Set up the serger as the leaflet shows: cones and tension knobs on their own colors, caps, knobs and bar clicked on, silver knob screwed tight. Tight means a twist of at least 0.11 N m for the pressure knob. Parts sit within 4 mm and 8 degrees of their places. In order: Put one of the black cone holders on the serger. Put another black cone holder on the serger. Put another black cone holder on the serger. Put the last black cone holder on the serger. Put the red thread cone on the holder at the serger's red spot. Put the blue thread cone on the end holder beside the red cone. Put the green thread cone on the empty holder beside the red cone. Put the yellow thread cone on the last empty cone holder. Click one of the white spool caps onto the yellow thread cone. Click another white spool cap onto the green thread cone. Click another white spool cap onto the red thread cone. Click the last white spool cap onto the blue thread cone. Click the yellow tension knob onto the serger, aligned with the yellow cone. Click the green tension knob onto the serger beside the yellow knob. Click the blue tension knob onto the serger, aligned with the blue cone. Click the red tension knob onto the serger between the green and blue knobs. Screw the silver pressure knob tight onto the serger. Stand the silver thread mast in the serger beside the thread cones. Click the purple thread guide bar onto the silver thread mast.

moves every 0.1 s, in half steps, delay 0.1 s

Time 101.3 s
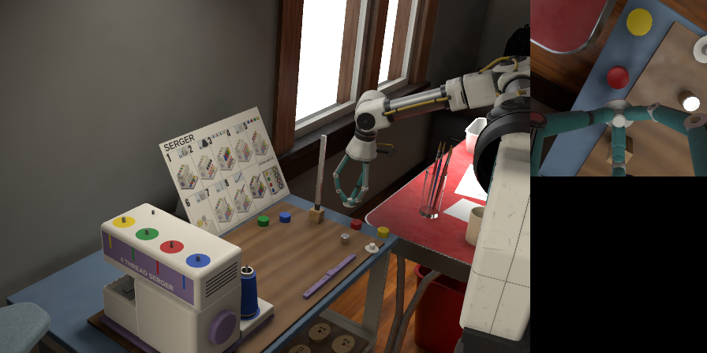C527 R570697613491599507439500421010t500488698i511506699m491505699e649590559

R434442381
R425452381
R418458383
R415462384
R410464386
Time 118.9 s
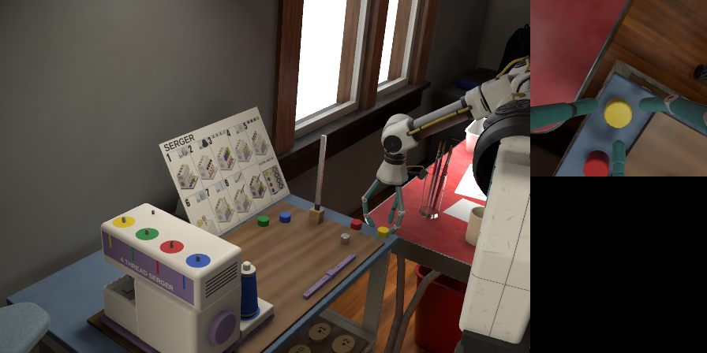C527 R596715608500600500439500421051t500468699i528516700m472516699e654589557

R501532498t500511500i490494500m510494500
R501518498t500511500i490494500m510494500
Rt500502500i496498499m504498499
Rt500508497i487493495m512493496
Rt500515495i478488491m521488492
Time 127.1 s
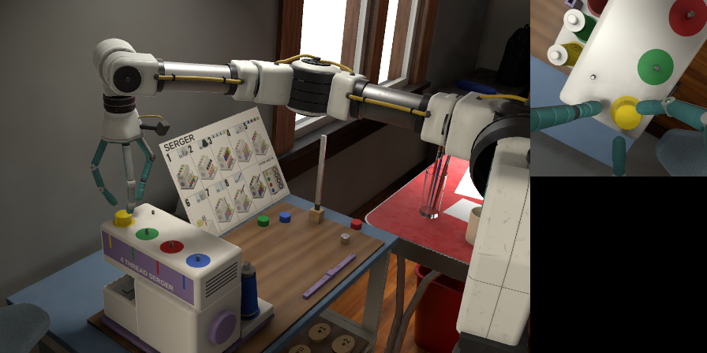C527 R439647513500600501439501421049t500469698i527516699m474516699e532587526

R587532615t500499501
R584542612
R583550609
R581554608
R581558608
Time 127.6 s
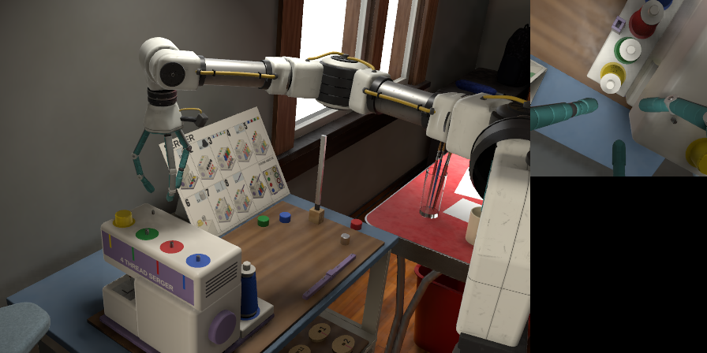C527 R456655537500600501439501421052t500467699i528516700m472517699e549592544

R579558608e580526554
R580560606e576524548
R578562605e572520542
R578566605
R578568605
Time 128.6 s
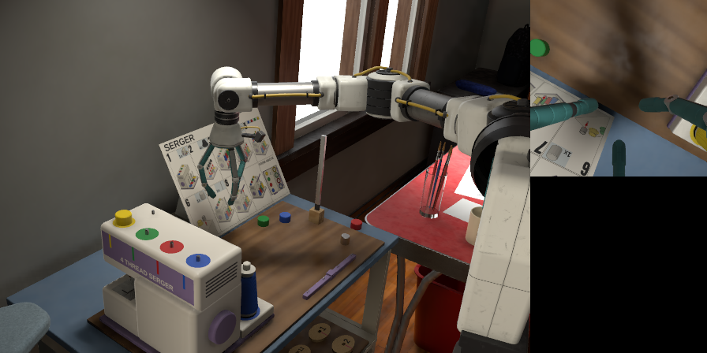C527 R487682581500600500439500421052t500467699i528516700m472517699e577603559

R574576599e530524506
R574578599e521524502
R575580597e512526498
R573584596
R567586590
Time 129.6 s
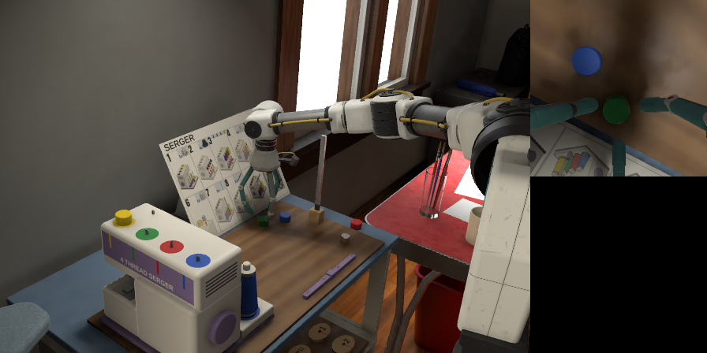C527 R509712614501600500439500421052t500467699i528516700m472517699e579614558

hold
hold
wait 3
R502494494
hold
hold
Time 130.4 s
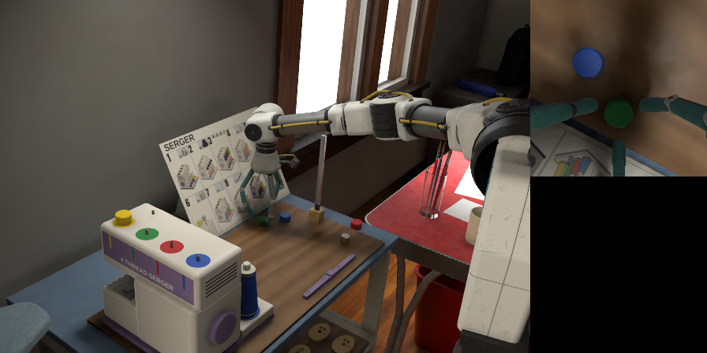C527 R509712614501600500439500421052t500467699i528516700m472517699e579614558

hold
R503514497499500502500t500503500i498498500m502499500
R503528497t500508500i493495500m506496500
R503530497t500512500i490494500m510494500
Rt500512500i489494500m510494500
Rt500501500i498499500m501499500
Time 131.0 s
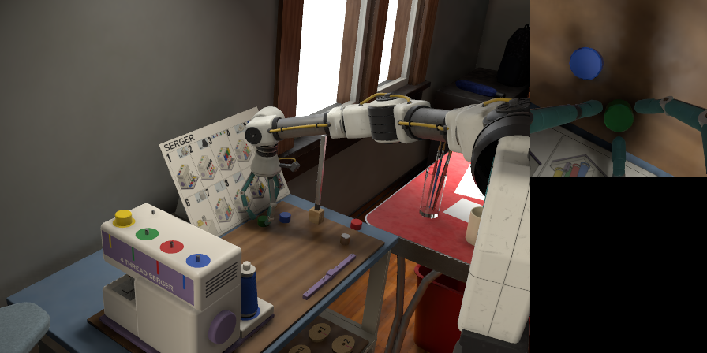C527 R509717614500600500439500421034t500477699i520511700m480512699e577616557

Rt500506498i492495497m507496498
Rt500513495i483490493m516491494
Rt500516495i479488492m520488493
R502492494t500512496i484491494m515491494
R502484494i484490494
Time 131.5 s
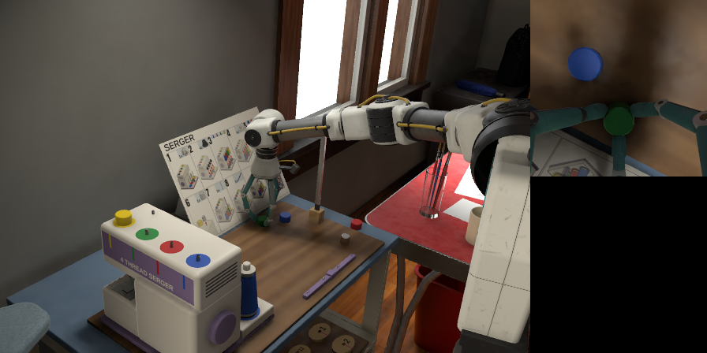C527 R509717614500600500439500421028t500480698i518510699m482511699e577616557

R497470486m516490494
R489452470t500512496i483490494
R478436448t500513496m517490494e526470517
R466420424i482489493e525466519
R457410409i481489493m518489493e522460515
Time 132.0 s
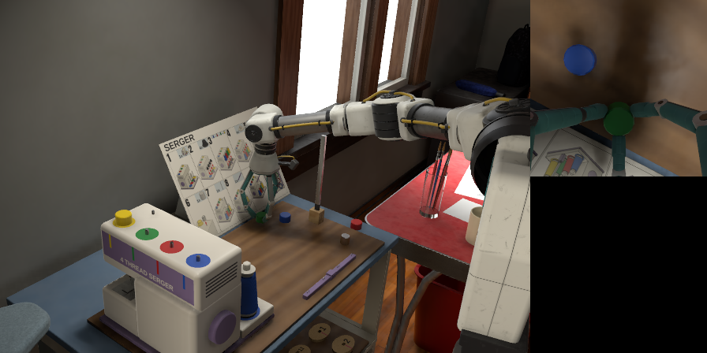C527 R507710609500600500439500421028t500480698i518511699m482511699e583611560

R451404398t500514496
R448404395t500515495i479488492m520488492
R448408393
R447410392t500516495
R447410392i478487492m521487492
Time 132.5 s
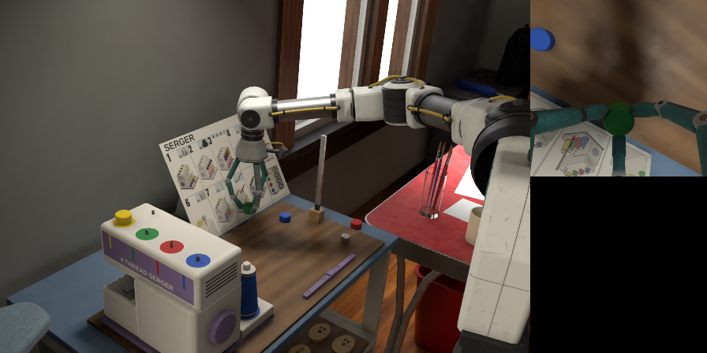C527 R497692590500600500439500421028t500480698i517511699m482511698e584605562

R445412389i478486491
R445414389t500516495i477486491m522486491e463472491
R445416389e453474488
R444416389e452470485
R444420387e443472481
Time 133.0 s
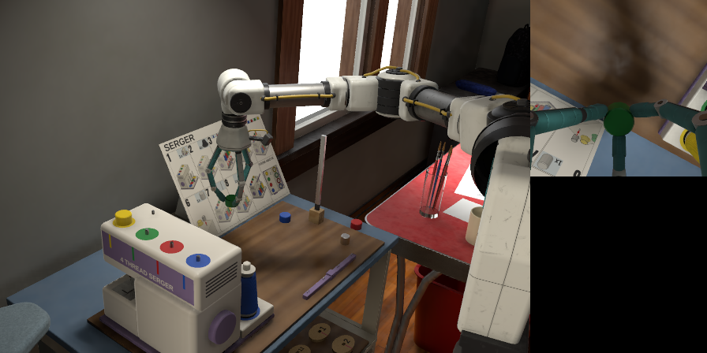C527 R486675568500600500439500421028t500480698i517510699m482511699e577599560

R443422384
R443424384
R441426384
R441430384
R440432381498502499500
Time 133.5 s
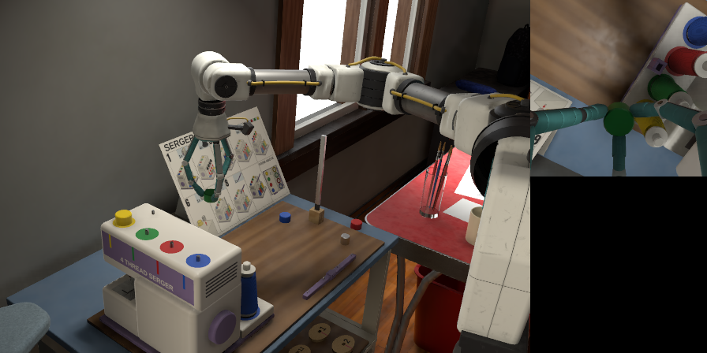C527 R474660545500600500439500421028t500480698i517510699m482511699e564594554

R439438378e424474452
R438442376e420470446
R437448373
R438460371
R435470372
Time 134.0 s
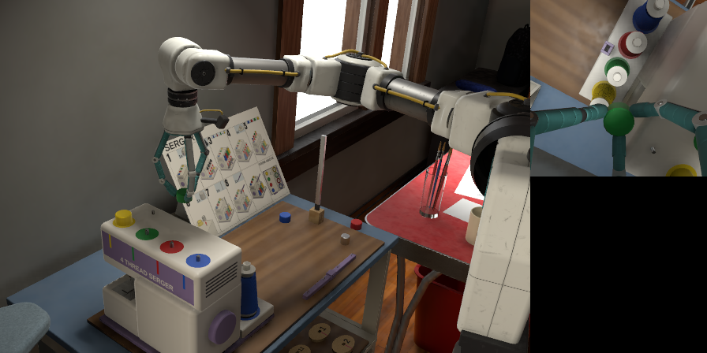C527 R462649521500600499439500421028t500480698i517510699m482511699e548589543

R434486370499498502500
R441500384
R456508411e450502443
R475510445e472500467
R490506472
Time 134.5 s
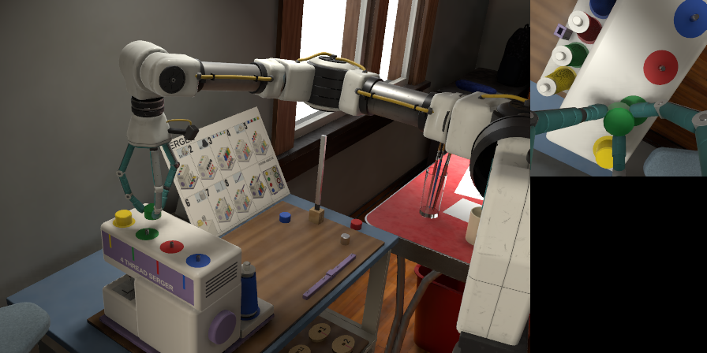C527 R450647498500600499439499421028t500480698i517510699m482511699e535588530

R498504488
hold
hold
hold
hold
hold
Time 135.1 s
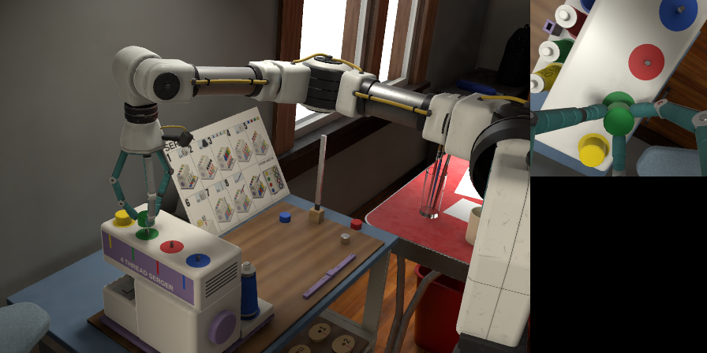C527 R449648496500600499439499421028t500480698i517510699m482511699e535588529

R501500498
Rt500516496i477488491m522485491
hold
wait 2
R503506497t500521493i472483488m529484488
R504516495t500535486i457473476m545476476
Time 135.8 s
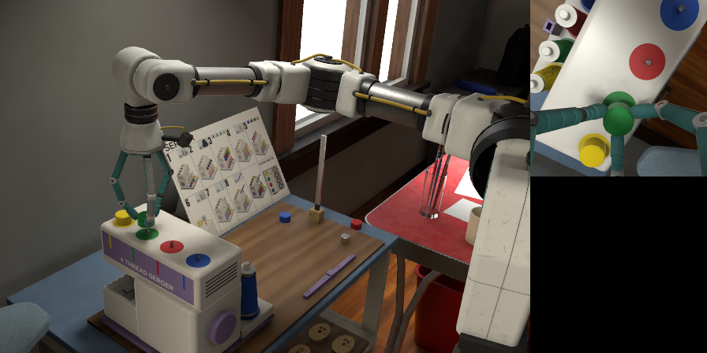C527 R449649497500600499439499421028t500480699i516511699m481509698e535588529

R504524495t500540481i451469469m551472469
R501528496t500541481m551472469
R501534496t500540482i451468469m551472469
R501540496t500538483i451467468m552472468
R503534497i451466468
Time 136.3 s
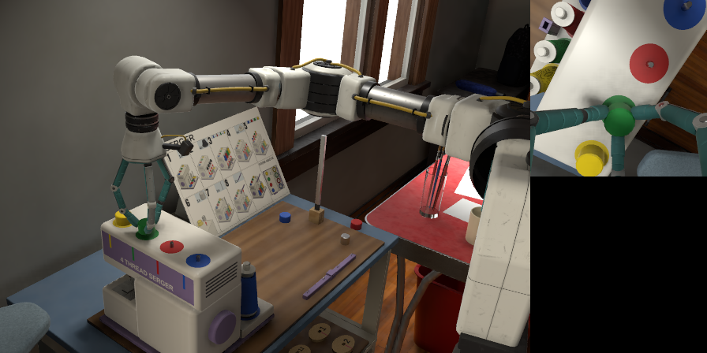C527 R449654496500600499439499421026t500482697i516512698m482510698e535592530

hold
R501508498i452466469m551473469
R501492498t500540482i451469470m550472471
R501490496
R501490496
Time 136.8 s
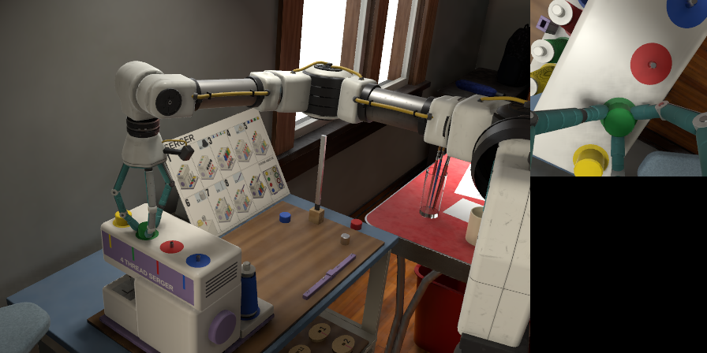C527 R449655496499600499439499421026t500481697i516512698m482509698e535592529

hold
hold
R503494497t500531487i462475479m540478480
R503496497t500511496i486491495m514492495
R503494497t500499500i500500501m499500500
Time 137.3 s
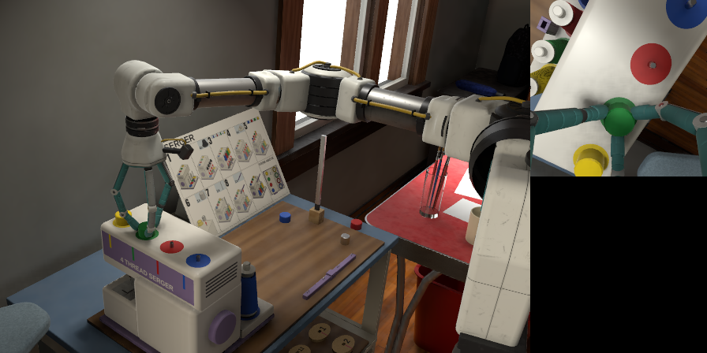C527 R449655496499600499439499420027t500481697i516512698m481510698e535592530

R503486497t500499500i501501500m499501500
R506470502t500499500i501501500m499501500
R512456513500502500500t500498500i501501499m499501500
R531458545500504500500t500494501i506502500m496502500
R551472577500506500500t500491501i510503500m493504500e552486558
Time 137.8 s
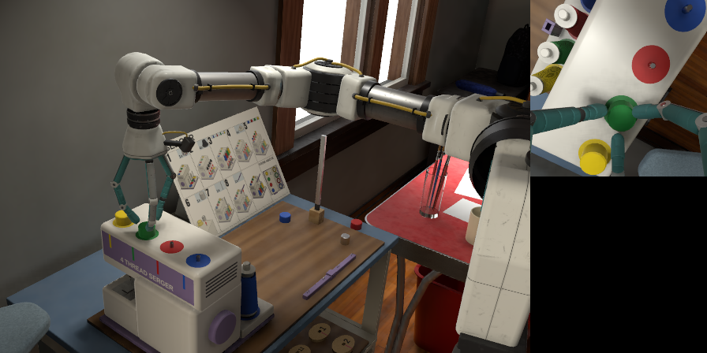C527 R450649499499600499439499421035t500477698i519514699m478512699e537590532

R567492601501508498500t500492501m494504500
R573506612501508498500t500494501m496503501
R577520613501508498500
R575528612500508500500i501500501
R573532612500510500500
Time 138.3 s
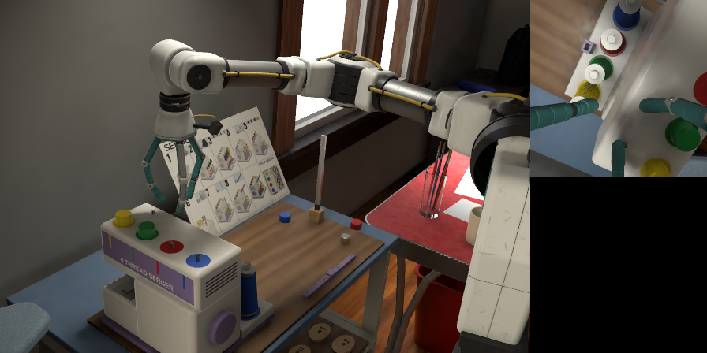C527 R464651521499600499434499424052t500468699i528517699m471516700e552591547

R573534612500510500500e585516556
R574538610501510498500e586514550
R574538610503508499500e585512545
R572540609503508499500
R572542609501508498500
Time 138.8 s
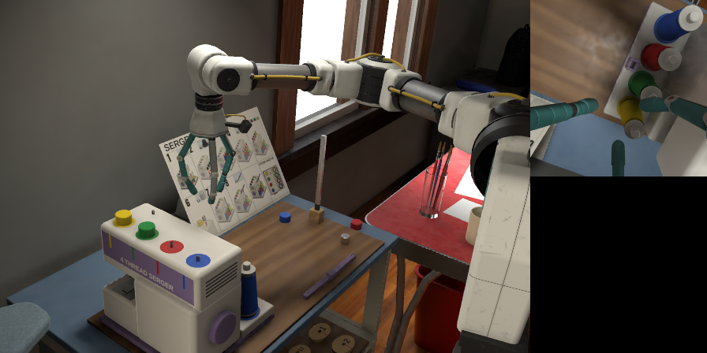C527 R479659544500600499430499429052t500468699i528517700m471516700e570594557

R572544609500510500500
R572546609500510500500
R573548607502510501500
R571548606502508501500e568512519
R571552606503508499500e563510515
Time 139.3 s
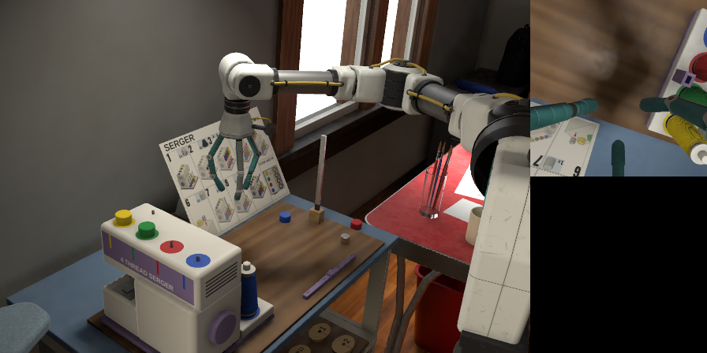C527 R493669567500600499425499434052t500468699i528517700m471516700e585598563

R569552606500508500500e556510512
R569556606501510498500e546514508
R569556606500510500500e543514506
R568558603502510501500
R569562601502508501500
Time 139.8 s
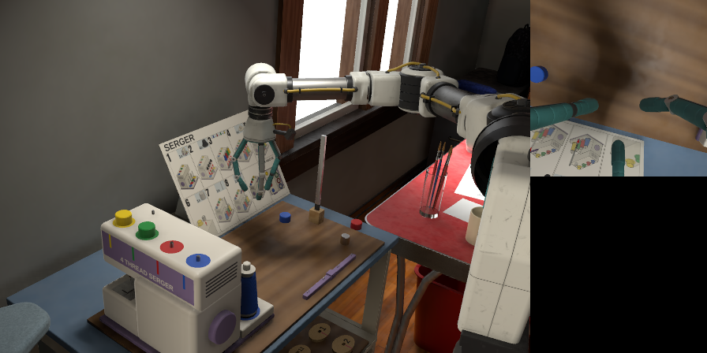C527 R506680589500600499421499438052t500468699i528517700m471516700e595600565

R567564601502508501500
R565568600502508501500
R564572597503510499500
R563578595503510499500
R558586586503510499500
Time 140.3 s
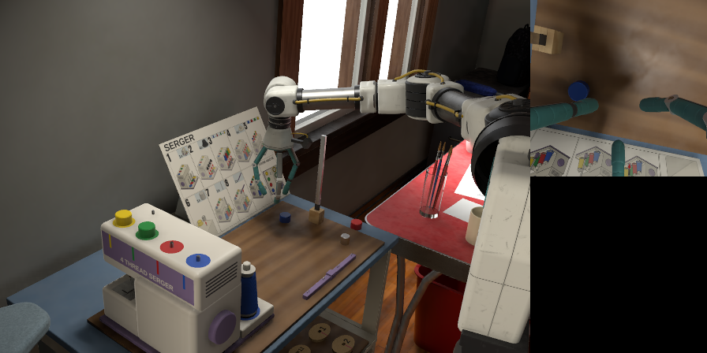C527 R519695609500600499418500443052t500468699i528517700m471516700e598605565

R552592575502508501500
R536586549502506501500e466534488
R521570528
R509542510
hold
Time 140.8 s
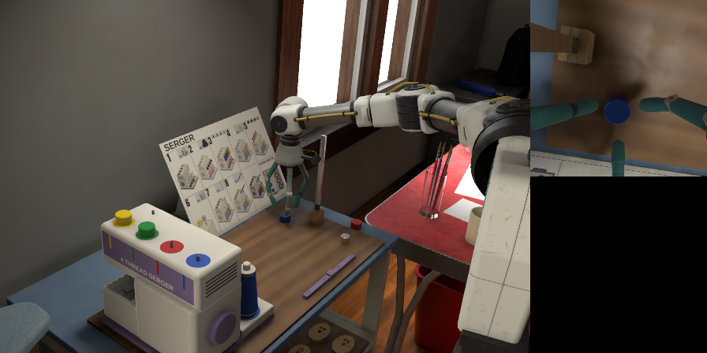C527 R525711620500600499415500447052t500468699i528517700m471516700e594610563

hold
hold
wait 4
R502494494
hold
hold
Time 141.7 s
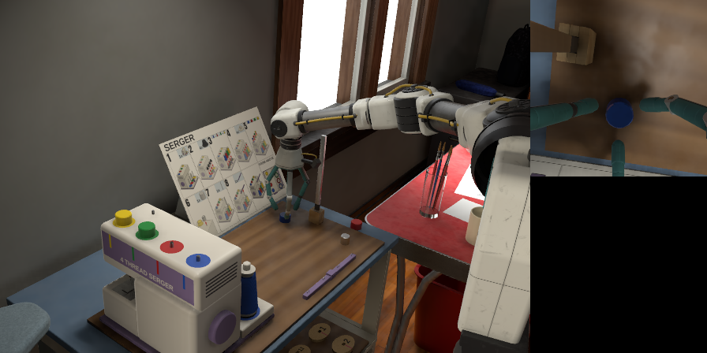C527 R526712620500600500415500447052t500468699i528517700m471516700e594611563

hold
hold
R500516496t500505500i495496500m506497500
R499532497t500511500i490493500m510495500
R500534496t500512500i489493500m511494500
Rt500511500i490495500m510495500
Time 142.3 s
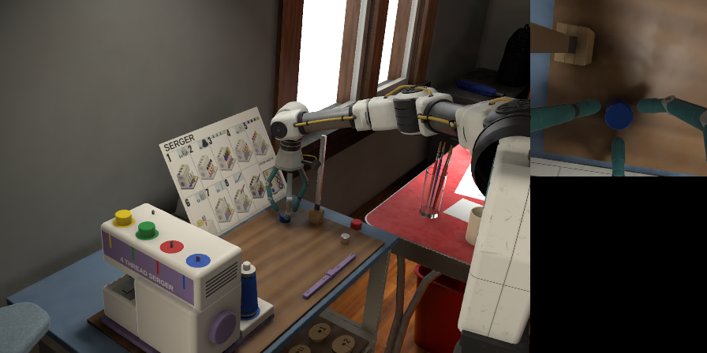C527 R525715620500600500415500447036t500475699i522512700m478512700e592613562

Rt500504499i493496498m507496498
Rt500511496i485491494m515491494
R501500496t500517493i476486489m524486489
Rt500518494m524486490
R501494496
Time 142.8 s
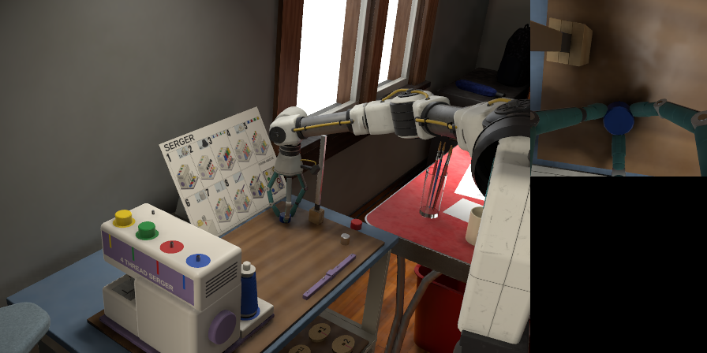C527 R525717620500600500415500447027t500480698i517510699m482511699e591613562

R501486496
R498470488500498500500
R493450474500496500500m523485490
R485432451500494500500
R477418424500492500500
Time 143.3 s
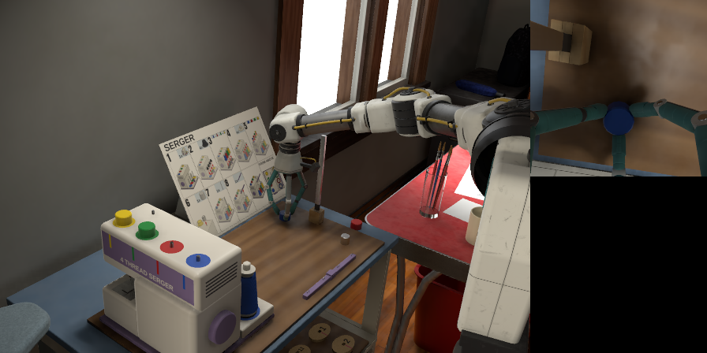C527 R525713618500600500416500446027t500480698i517510699m482510699e595610563

R469410406500492500500
R465410393500492500500
R463410388500492500500e527466507
R465414384498492499500
R463418384498492499500
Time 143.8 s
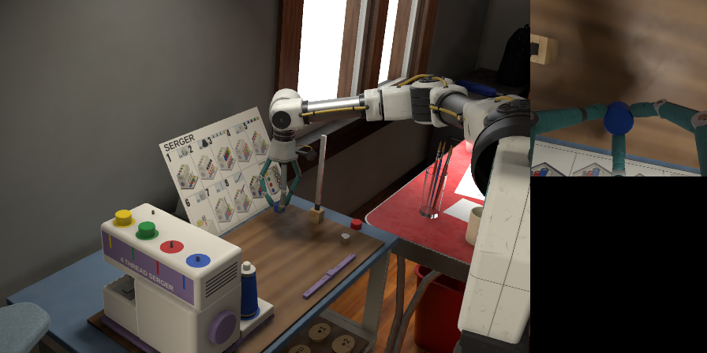C527 R518696600500600501419500441027t500480698i517510699m482510699e603603565

R462420381498492499500
R462422381498492499500
R462424381498492499500
R462424381498492499500
R461426378500492500500e470482499
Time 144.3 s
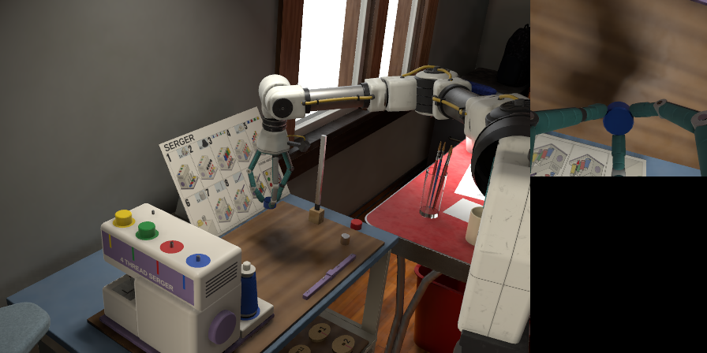C527 R511680576500600500423500437027t500480698i517510699m482510699e602600566

R459428378500492500500e462480498
R460430376500492500500
R460434376498492499500
R460434376498492499500
R458438375498492499500
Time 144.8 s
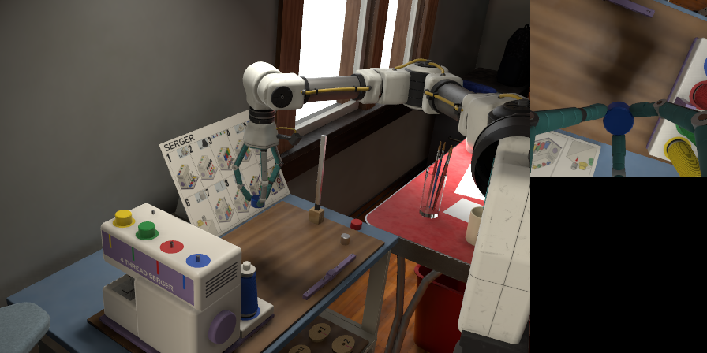C527 R502667552500600500426500433027t500480698i517510699m482510699e592597565

R459438373500492500500
R457442372500492500500e426480481
R457444371500492500500
R457448371498492499500
R458452369498492499500
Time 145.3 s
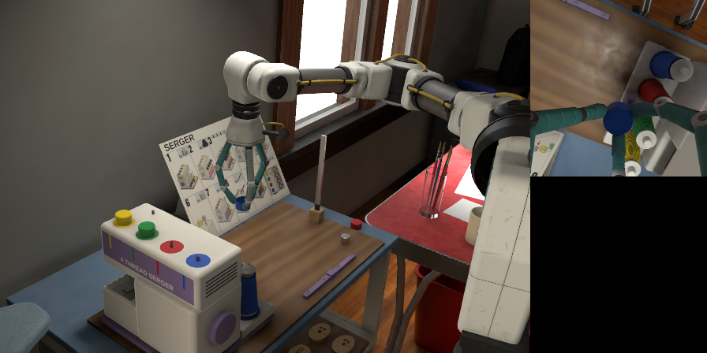C527 R494655527500600501430500429027t500480698i517510699m482510699e576593560

R457456366498492499500
R457460366
R455466365500494500500e407482447
R456474364500492500500e410482444
R456484364499492502500
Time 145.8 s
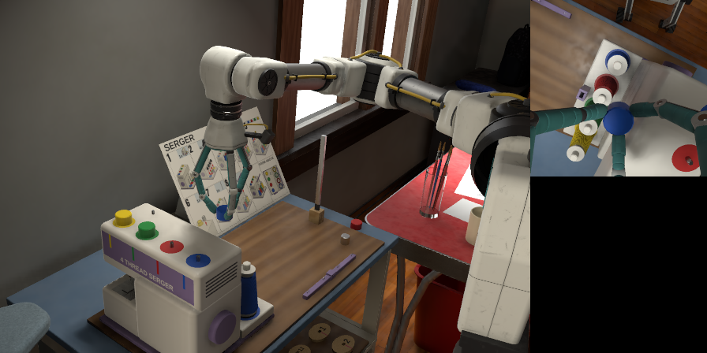C527 R485647501500600500433500425027t500480698i517510699m482510699e557590550

R454498363499492502500
R461506378499492502500m523484490
R471512406500492500500
R483512441500494500500
hold
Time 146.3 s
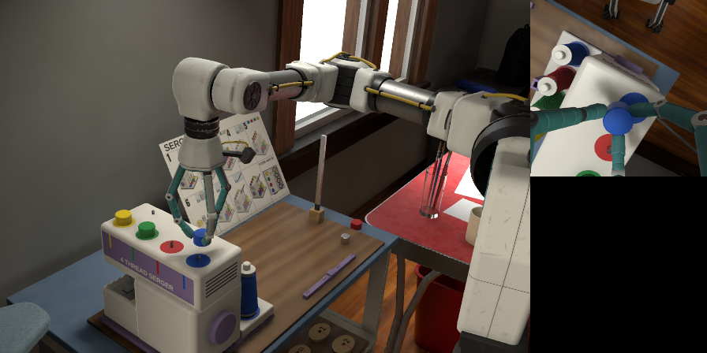C527 R477648477500600500438500422027t500480698i517510699m482510699e543590538

R498502488
hold
Ri478486491
hold
hold
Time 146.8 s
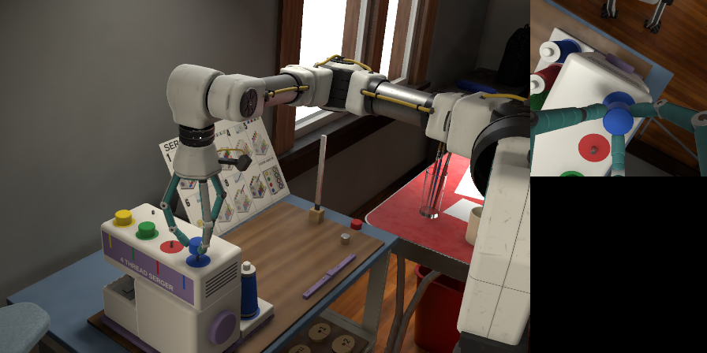C527 R476649475500600500439500421027t500480698i517510699m482510699e542590537

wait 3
R501500498
hold
hold
R501506496t500529489i465479482m536477481
R502514494t500541481i451471470m550470469
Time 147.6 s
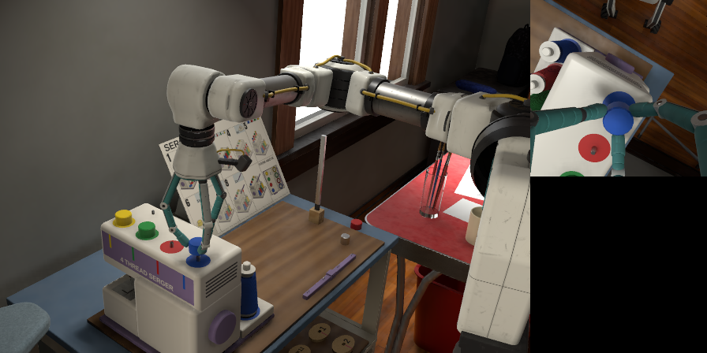C527 R476649475500600500439500421027t500480698i517509699m482510699e542590537

R502522494t500541481i450470469m551469468
R501526496m551468467
R501536498
R501542498
R501536496
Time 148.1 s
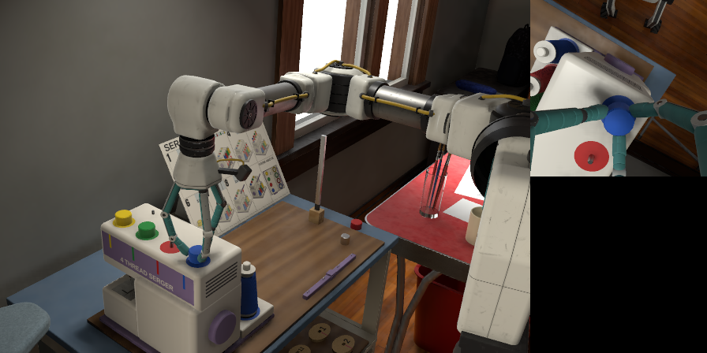C527 R476654475500600500439500421026t500481697i517509699m483511698e542594537

R501526496
R501510498i449472469m551470469
R501494498
R501492498
hold
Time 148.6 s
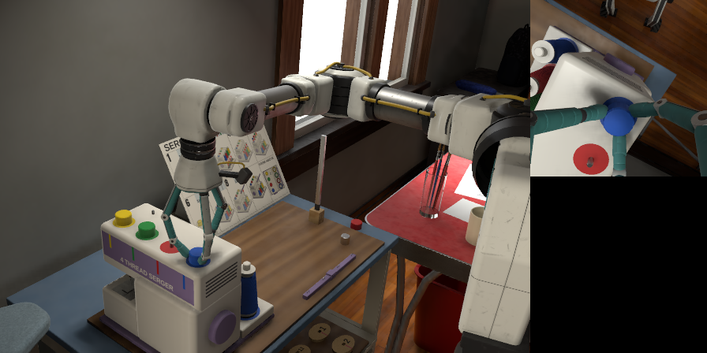C527 R476655475500600500439500421026t500480697i517509698m483511698e542594537

R501494496
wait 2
R501496496t500522493i472484488m528483488
R501498496t500501500i500500501m500500501
R501496496t500499500i501500500m499500500
R501490498t500499500i501501500m499501500
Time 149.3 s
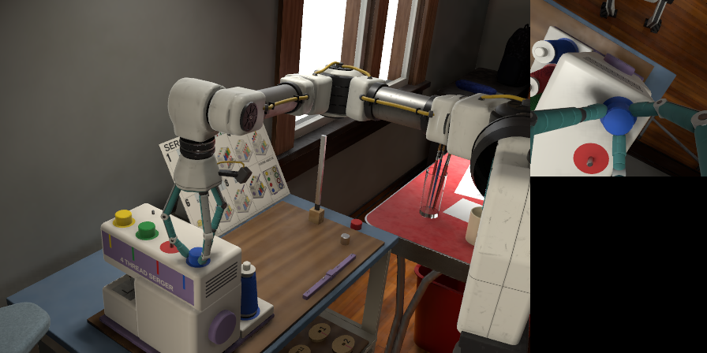C527 R476654475500600500439500421030t500478698i519510699m481512700e542594538

R504472501t500499499i501501499m499501499e506480507
R511452511t500498499i501501499m499501499
R532448539t500490501i509505500m492504500
R556462570i509506501
R574484599i507504501m493503501
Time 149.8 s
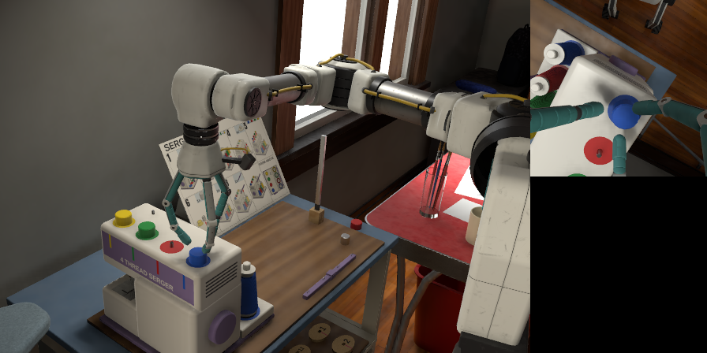C527 R480647480500600500439500421047t500469699i526515699m475515699e547590542

R582502611
R584518612t500499501
R582526611
R583532609e622516560
R581536608e628512556
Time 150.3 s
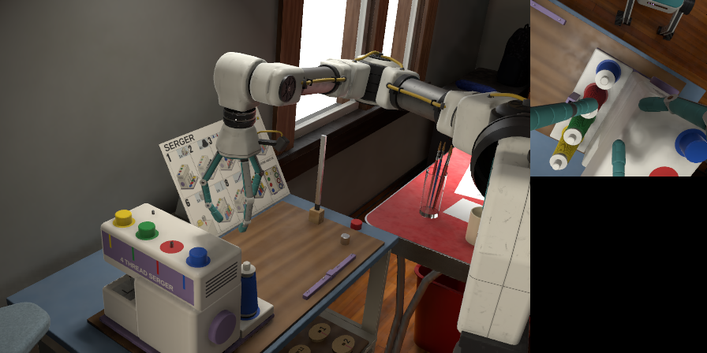C527 R496651503499600500439499421052t500467700i528516700m472516700e569593557

R581538608
R582542607
R582542607
R582544607
R582546607
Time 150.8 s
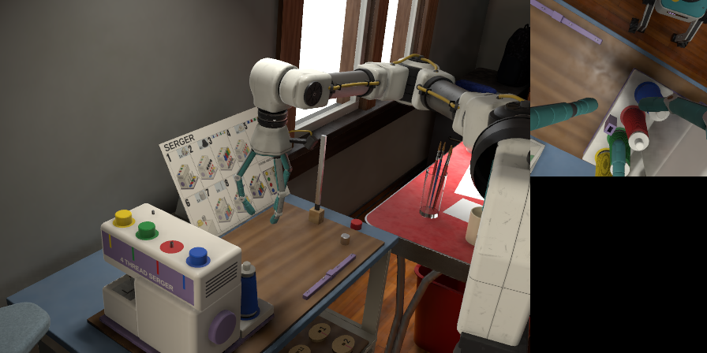C527 R512659525500600500439499421052t500467700i528516700m472516700e594595565

R579546608
R579548608e621500504
R579548608e613494498
R580550606e608490494
R578552605
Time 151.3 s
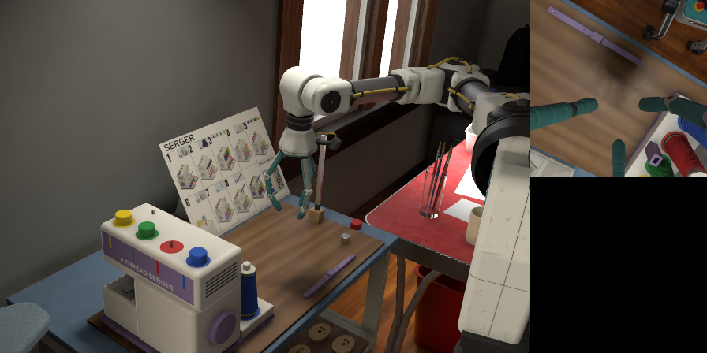C527 R528669548500600499439500421052t500467700i528516700m472516700e618595566

R578552605
R578552605
R578554605
R578554605
R578556605
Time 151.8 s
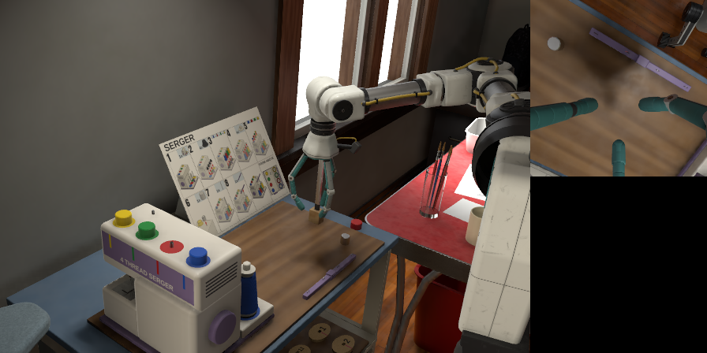C527 R543681570500600499439499421052t500467700i528516700m472516700e634594564

R579556603
R579556603
R577556602
R577558602
R575560602
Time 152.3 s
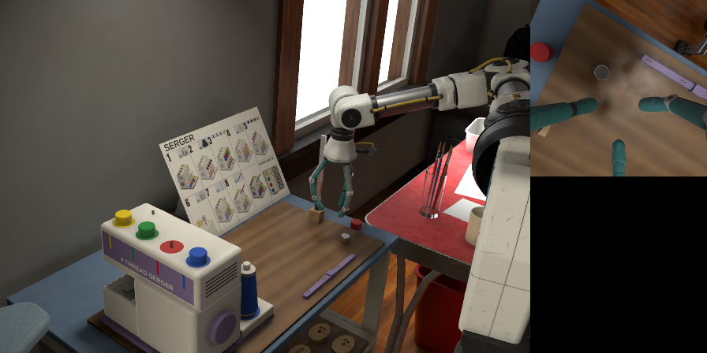C527 R558693591500600499439499421052t500467700i528516700m472516700e642593562

R575562602
R576566600
R574570599
R570570593
R554566569
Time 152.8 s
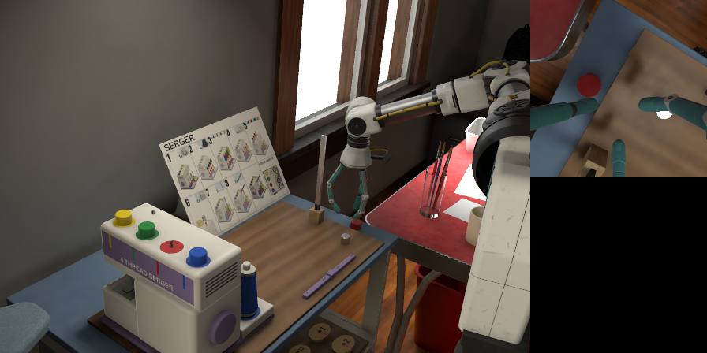C527 R573707612500600499439499421052t500467700i528516700m472516700e641595562

R535556542
R517536518
R507516505
hold
hold
